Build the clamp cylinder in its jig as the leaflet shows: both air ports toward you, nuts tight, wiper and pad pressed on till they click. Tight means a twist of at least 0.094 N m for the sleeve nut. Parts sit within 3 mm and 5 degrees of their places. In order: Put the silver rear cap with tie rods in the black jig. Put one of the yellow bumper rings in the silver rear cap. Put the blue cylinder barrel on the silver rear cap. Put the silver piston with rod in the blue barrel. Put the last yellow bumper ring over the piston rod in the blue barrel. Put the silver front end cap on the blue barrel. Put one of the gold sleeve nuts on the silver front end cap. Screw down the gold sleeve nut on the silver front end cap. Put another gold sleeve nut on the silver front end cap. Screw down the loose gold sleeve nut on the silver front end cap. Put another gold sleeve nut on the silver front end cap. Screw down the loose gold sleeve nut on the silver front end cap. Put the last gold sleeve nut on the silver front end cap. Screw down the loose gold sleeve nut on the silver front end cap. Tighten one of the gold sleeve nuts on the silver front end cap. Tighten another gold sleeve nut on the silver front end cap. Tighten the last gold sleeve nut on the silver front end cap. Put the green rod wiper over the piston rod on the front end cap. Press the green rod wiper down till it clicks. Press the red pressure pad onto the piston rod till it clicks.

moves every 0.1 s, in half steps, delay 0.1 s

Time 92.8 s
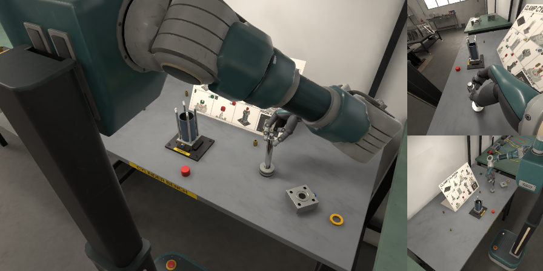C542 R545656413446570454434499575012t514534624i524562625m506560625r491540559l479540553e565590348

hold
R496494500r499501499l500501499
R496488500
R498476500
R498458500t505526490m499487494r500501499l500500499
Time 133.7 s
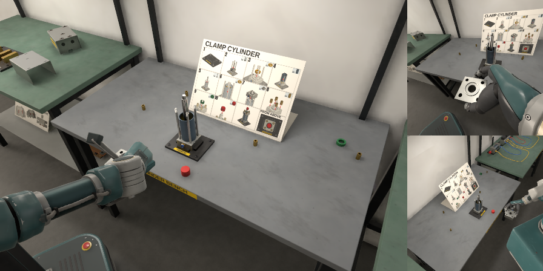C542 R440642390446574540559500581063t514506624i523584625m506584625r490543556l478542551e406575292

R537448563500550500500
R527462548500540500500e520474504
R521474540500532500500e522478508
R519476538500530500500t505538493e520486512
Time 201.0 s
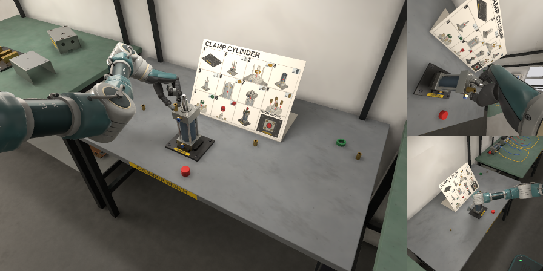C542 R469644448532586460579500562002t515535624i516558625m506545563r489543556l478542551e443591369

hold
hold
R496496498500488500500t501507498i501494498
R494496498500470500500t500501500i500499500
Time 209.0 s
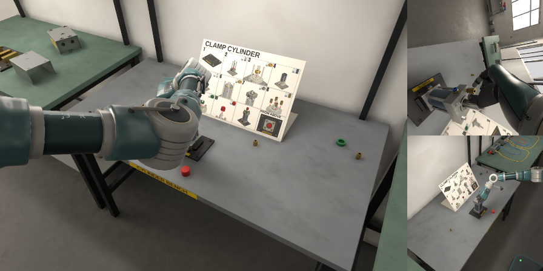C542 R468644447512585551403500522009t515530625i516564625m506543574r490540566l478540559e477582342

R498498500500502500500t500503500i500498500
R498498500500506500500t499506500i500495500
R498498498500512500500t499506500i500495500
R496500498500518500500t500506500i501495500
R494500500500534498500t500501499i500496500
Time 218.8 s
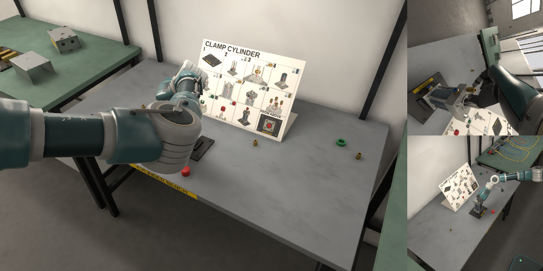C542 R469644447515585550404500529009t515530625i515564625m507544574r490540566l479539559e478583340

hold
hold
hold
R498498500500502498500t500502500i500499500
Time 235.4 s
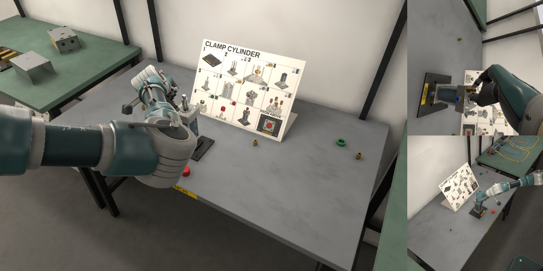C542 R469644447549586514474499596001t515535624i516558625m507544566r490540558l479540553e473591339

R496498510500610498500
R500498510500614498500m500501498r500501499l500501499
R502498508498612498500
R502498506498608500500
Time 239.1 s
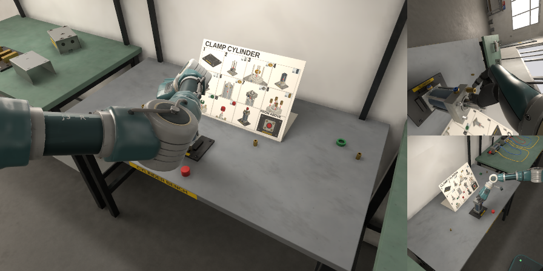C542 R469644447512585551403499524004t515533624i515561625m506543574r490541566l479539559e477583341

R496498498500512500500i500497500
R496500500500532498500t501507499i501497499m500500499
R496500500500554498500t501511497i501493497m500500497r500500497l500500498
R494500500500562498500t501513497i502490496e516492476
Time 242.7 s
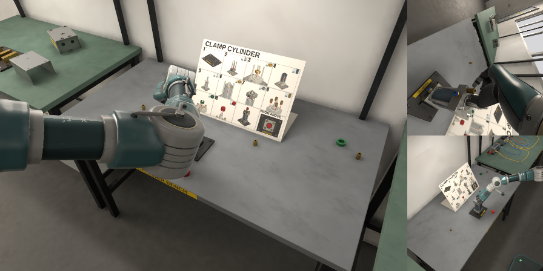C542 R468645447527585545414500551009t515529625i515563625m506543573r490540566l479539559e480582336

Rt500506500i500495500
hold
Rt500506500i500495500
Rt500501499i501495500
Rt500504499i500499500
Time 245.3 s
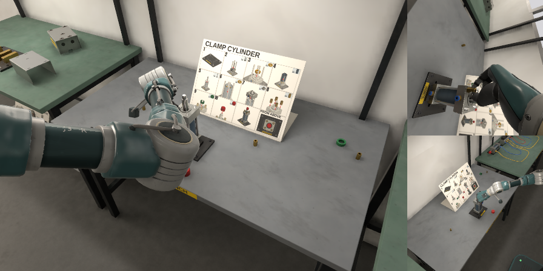C542 R468645447544586528447499585000t514535624i516556625m506545563r490543555l478542550e477588335

R496496504500550498500
R496496504502546498500
R496496502502530498500t507535483
hold
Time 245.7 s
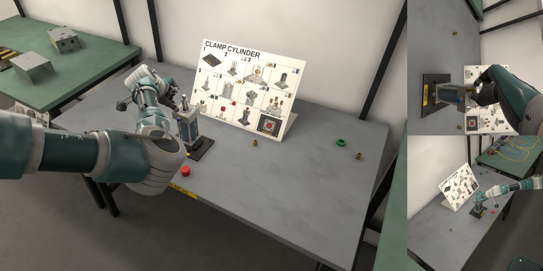C542 R469645448551585513477499597001t514535624i516556625m506545563r490543555l478542550e470595338

hold
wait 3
R496494500
hold
Rt508536482i506470484
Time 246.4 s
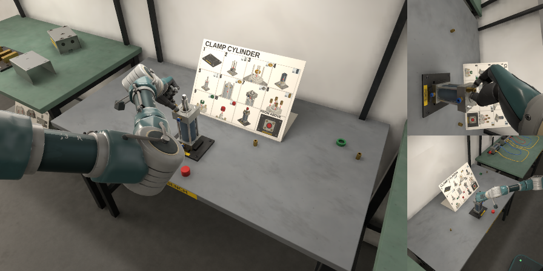C542 R469645448551585512478499598001t515535624i516556625m506545563r490543555l478542550e470596339

hold
hold
R494496500500520500500
R494496502500540500500
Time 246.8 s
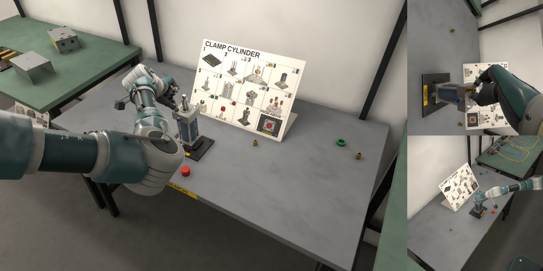C542 R469645447551585510482499598001t516535624i516556625m506545563r490543555l478542550e469596339

R494496504500550500500
R494496504500544500500
R494496502500528500500
hold
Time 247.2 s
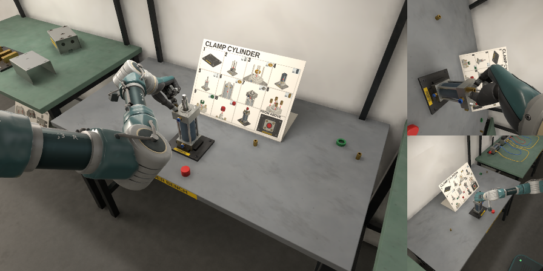C542 R469645448551586495511499599001t516535624i516556625m506545563r490543555l478542550e462599345

hold
hold
R496496502500520500500
R496496504500542500500e467496541
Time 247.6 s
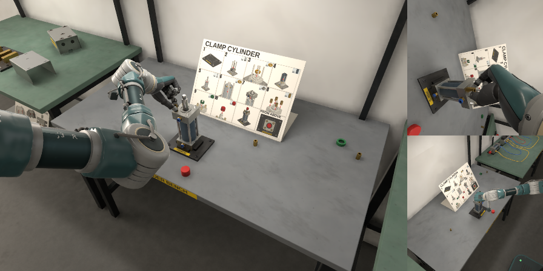C542 R469645447551586493516499599001t516535624i516557625m506545563r490543555l478542550e460599346

R496496504500550498500t505535482
R496496504500546498500
R496496502500530500500
hold
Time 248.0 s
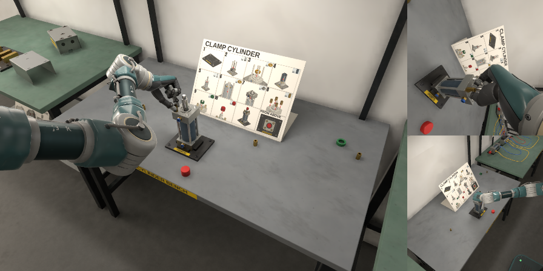C542 R469645448546586478544500590001t515535624i516556625m506545563r490543555l478542550e453599355

hold
R498494500500516498500
R498494502500530500500
R496494502498528500500
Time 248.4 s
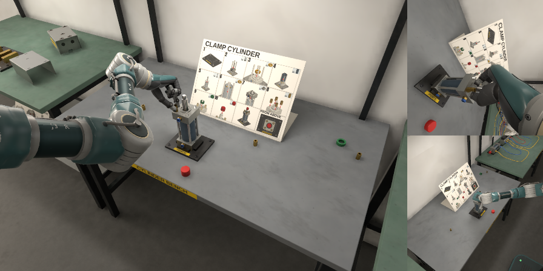C542 R469645448544586473553500585001t515535624i516556625m506545563r490543555l478542550e450598358

R496494500
hold
hold
hold
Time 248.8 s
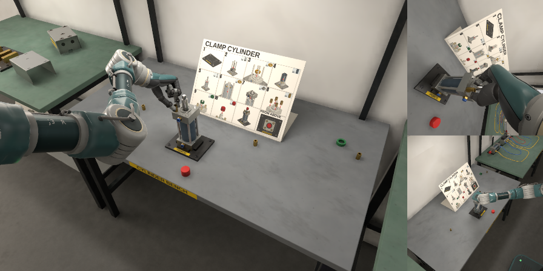C542 R469645448542586470557500582000t514535624i516557625m506545563r490543555l478542550e449598359

hold
Rt508535482i506470483
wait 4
R496496500500516500500
R498496502500528500500
R496496502500522500500
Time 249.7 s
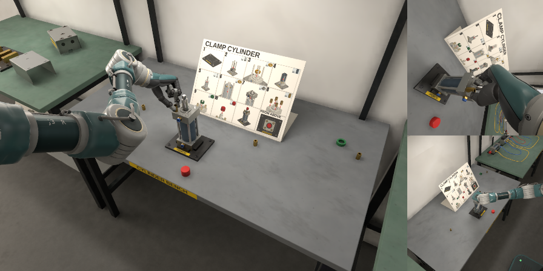C542 R469645447540586468562500578001t515535624i517556625m506545563r490543555l478542550e446596362

R496494500500510500500
hold
hold
hold
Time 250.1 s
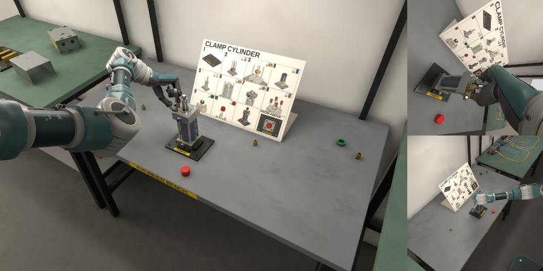C542 R469645448537586465568500574001t515535624i517556625m506545563r490543555l478542550e445596363

hold
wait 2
Rt509535483
hold
hold
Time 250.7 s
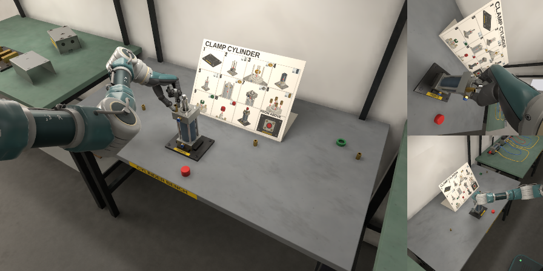C542 R469645447537586465568500574001t515535624i517556625m506545563r490543555l478542550e445596363

R496496500500514500500
R498496502500526500500
R496496502500522498500
hold
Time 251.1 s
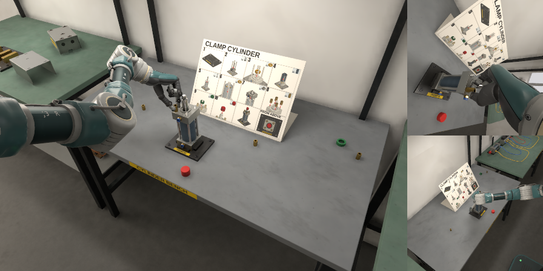C542 R469645448533586461576500565001t515535625i517556625m506545563r490543555l478542550e442594367

hold
R496494498500502500500t510536482i506471484
hold
hold
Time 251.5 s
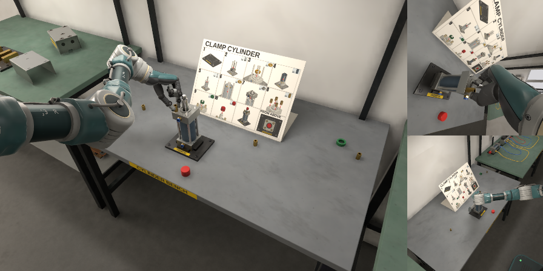C542 R469645448533586461576500565001t515535625i516556625m506545563r490543555l478542550e441594367

hold
hold
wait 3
R496496500500514500500e492476524
R498496500500526500500
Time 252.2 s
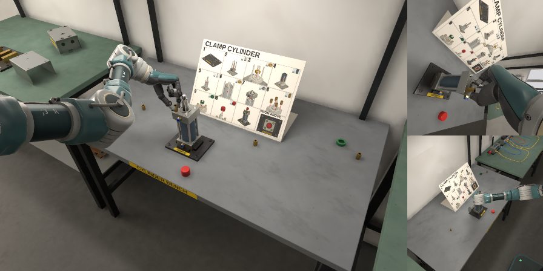C542 R469645448533586461576500565001t515535625i516556625m506545563r490543555l478542550e442594367

R498494500500522500500
hold
hold
hold
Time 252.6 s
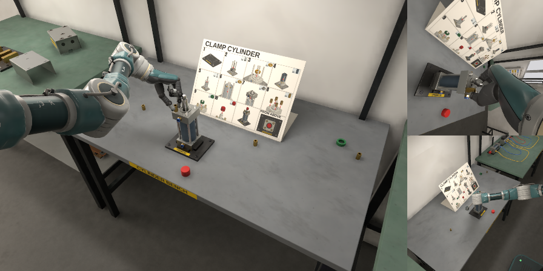C542 R469645448528586457583501555001t515535625i516556625m506545563r490543555l478542550e439590372

hold
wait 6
R496496498500508500500e492480516
R496494498500514500500e486472524
R496494498500512500500
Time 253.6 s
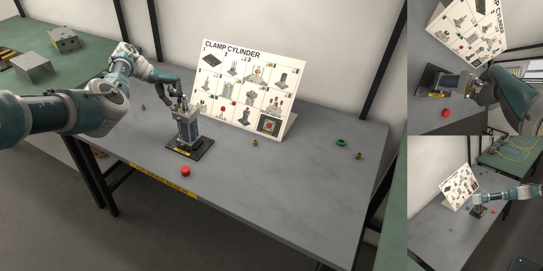C542 R469645448527586457584500554001t515535625i516556625m506545563r490543555l478542550e439589372

hold
Rt511536482i506472485
hold
hold
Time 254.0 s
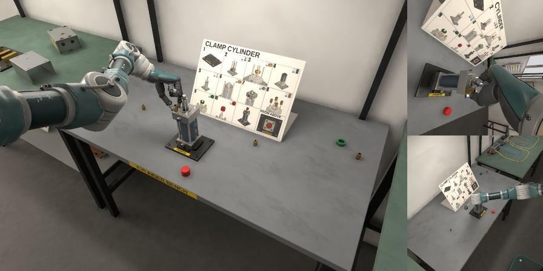C542 R469645448525586455587501550001t515535625i516556625m506545563r490543555l478542550e438587374

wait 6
R494494498500492500500t506520493i503485494e510496496
R494494498500482500500t500499500i500499500e528502484
R494490496500464500500i499501500
R492486496500450500500t500498500i499501500
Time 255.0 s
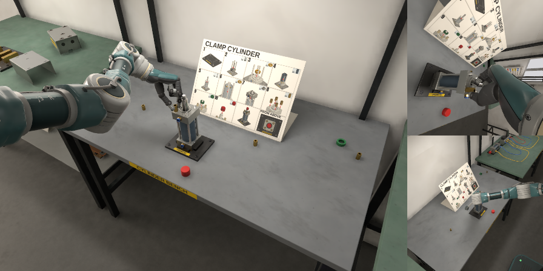C542 R469645448529586458582500557003t515533625i517558626m506545563r490543555l478542550e444589370

R492482492500440500500i500501499
R494478492500436500500t500498499i500501499e573510437
R494472492500434500500t500494500i499507500m500498503r500498504l500498503e569506437
R496468494500434500500t500495500i499506501m500499503l500499503e563502439
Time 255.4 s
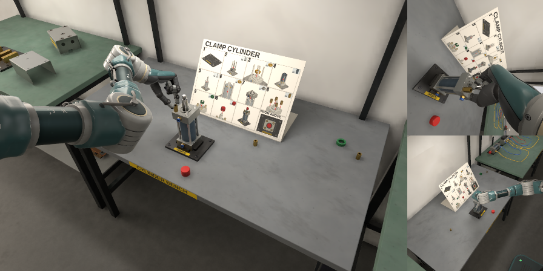C542 R468640447544586474551500586006t515531624i516559625m506545563r490543556l478542550e458592357

R496468494500434500500t500498500m500499508r500498507l501498505e559496439
R496466494500434500500r500500504l501499503e561482443
R496464492500438500500r500500504
R498456494500442500500m500500502l500500502
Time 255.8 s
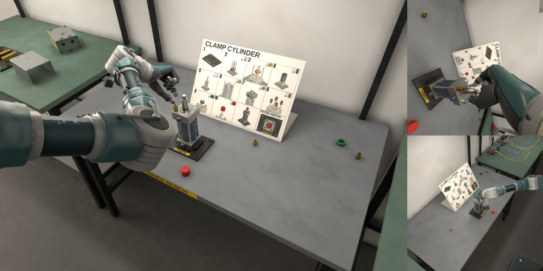C542 R468634447552585494513499599011t515528624i516565626m506543570r490541562l479540555e468591348

R500442496500456500500m500500502r500500502
R500430498500472502500m500500502r500500502l500500502
R498436500500488502500l500500502
R496452500r500499501
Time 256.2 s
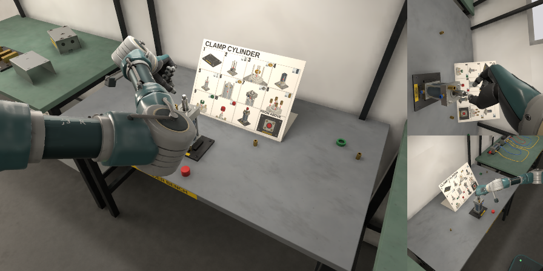C542 R468622447551585511480499598011t515528624i516565626m506543573r490541565l478540558e477583341

R496474500
hold
Rl501499501
hold
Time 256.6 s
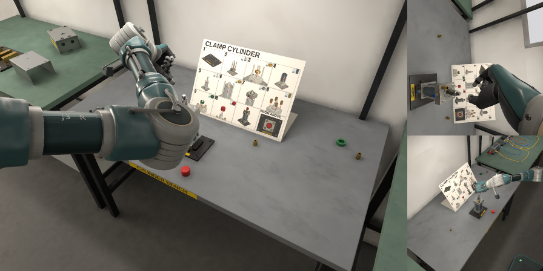C542 R468617447551585511480499598011t515528624i516565626m506543573r490540566l478540559e478582341

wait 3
R498500498
R498502498
hold
hold
R496498500
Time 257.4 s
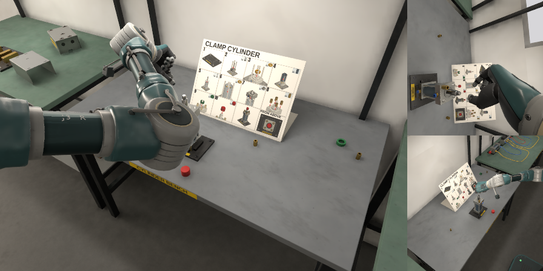C542 R468618447551585511480499598011t515528624i516565626m506543574r490540566l479539560e478582341

hold
B502499500
B507495500
B514490500
B522484500
B530479500
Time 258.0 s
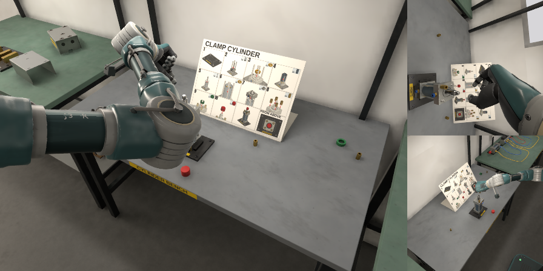C542 R472617449551585511480499598011t515528624i516565626m506543574r490540566l479539560e483582344

B537474499
B542471499
B546468499
B549465500
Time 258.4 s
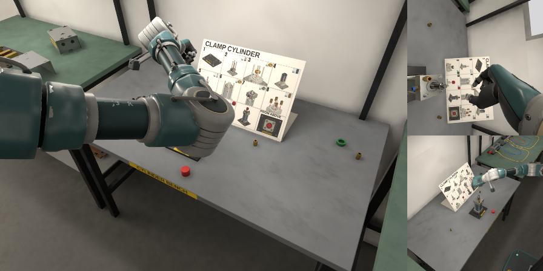C542 R489618456551585511480499598011t515528624i516565626m506543574r490540566l479539560e501582351

B551463500
B552462500
B552463499
B551464499
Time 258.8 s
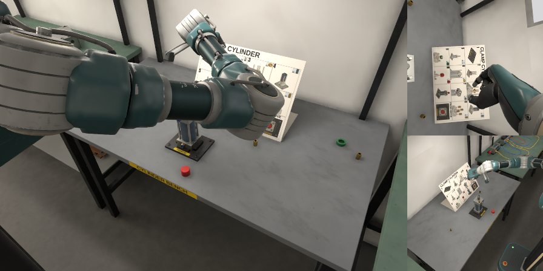C542 R513618466551585511480499598011t515528624i516565626m506543574r490540566l479539560e525582361

B549466499
B545468500
B540472500
B534476500
